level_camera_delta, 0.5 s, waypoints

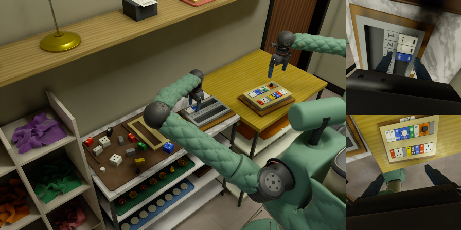R 594 1025 1517, 0 100 0, 81 0 58, 110. L 126 1215 1443, 0 100 0, -57 0 82, 59. Base. Camera 2130, 0 67 75, 100 0 0

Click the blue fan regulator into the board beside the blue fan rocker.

R499499499 L447467402500544499500 B500500500
